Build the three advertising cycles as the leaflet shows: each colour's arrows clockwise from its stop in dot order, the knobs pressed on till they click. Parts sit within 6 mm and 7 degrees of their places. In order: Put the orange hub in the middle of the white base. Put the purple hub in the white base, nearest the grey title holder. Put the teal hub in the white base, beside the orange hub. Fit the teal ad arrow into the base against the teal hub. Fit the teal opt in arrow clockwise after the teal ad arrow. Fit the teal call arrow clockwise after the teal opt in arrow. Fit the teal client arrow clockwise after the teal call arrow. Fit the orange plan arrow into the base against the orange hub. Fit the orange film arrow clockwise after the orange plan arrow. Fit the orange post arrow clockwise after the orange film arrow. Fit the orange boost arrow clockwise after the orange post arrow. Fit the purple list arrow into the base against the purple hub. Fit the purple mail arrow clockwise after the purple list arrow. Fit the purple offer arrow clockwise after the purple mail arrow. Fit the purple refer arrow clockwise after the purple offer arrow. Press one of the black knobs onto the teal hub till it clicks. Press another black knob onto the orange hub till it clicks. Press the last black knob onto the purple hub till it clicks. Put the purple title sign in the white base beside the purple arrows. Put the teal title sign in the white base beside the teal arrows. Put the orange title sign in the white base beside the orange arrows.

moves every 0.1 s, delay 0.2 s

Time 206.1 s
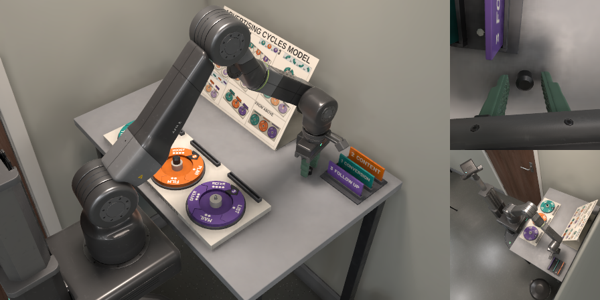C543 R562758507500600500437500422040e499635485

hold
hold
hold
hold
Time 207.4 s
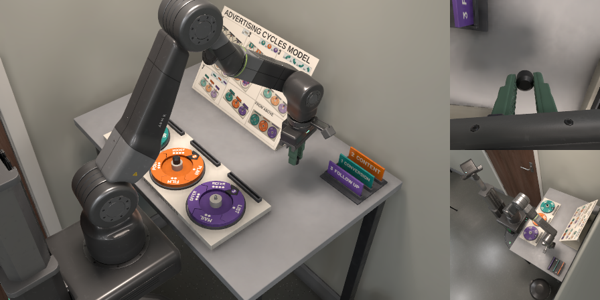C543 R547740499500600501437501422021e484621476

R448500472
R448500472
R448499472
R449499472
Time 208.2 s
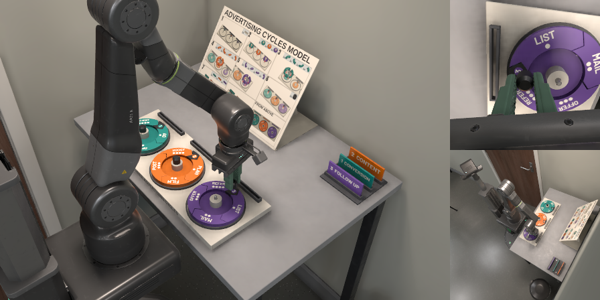C543 R504740476500600501438501422021e456606460

R485500492
R493500496
hold
hold
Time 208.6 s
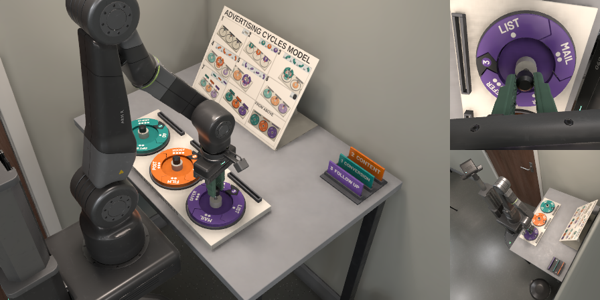C543 R495740471500600501438500422021e449604455

hold
hold
hold
R501500500
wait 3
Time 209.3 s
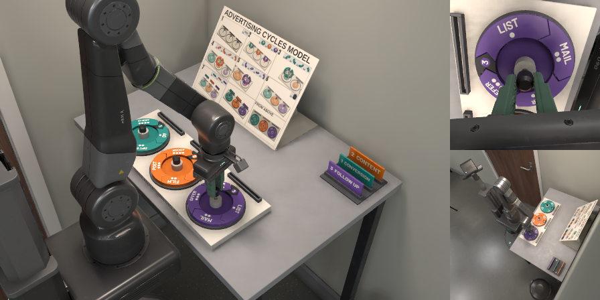C543 R495740471500600500437500422021e449603454

R500502500
R500504500
R499507500
R499510500
R500511500
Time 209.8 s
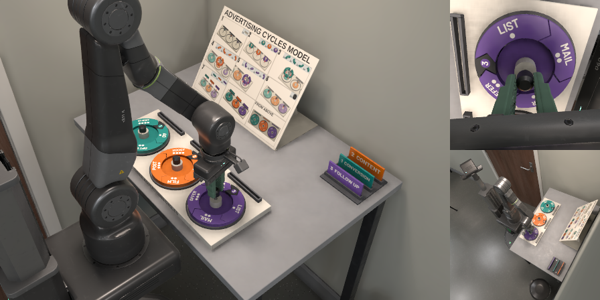C543 R496741471500600500437500422021e450604455

R500509500
R500507500
R500508500
R500509500
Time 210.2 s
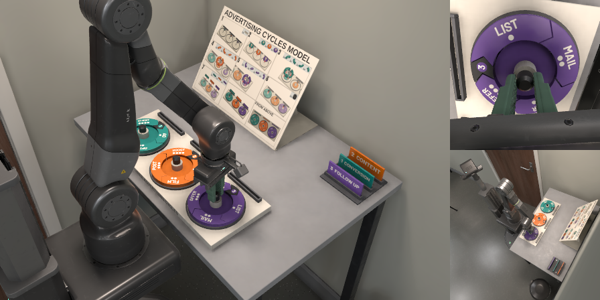C543 R495745471499600500437500422021e453605458

R500508500
R500503500
R500499500
R500498500
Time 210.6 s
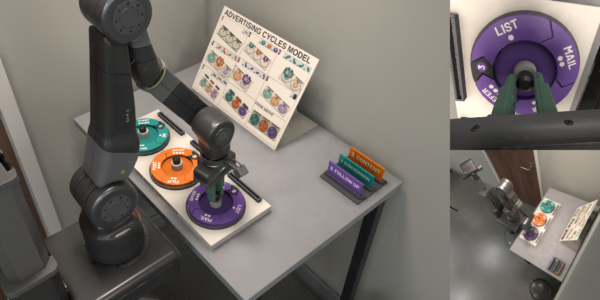C543 R495745471500600501437500422021e454605458

hold
hold
R500497500500500500513
hold
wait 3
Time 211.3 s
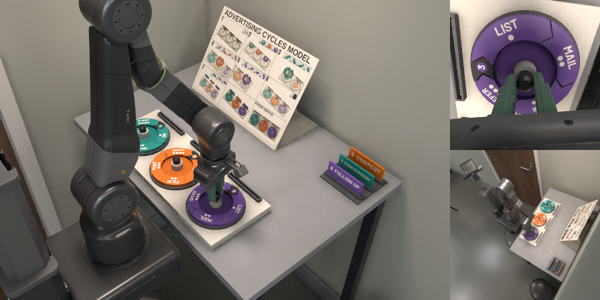C543 R495745471500600501437500422027e453605458

hold
R499495500
R499486500
R504478501
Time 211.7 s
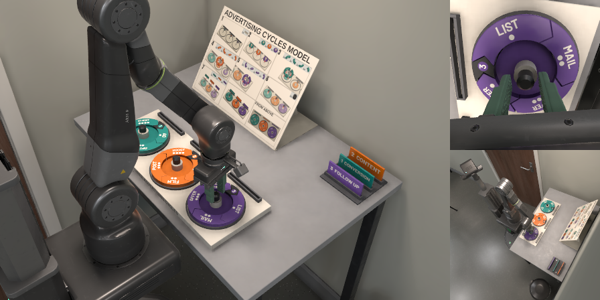C543 R496744471500600501437500422034e453605458

R513473503500501500500
R529478507500503500492
R545489511500504500500
R557498514499504500500
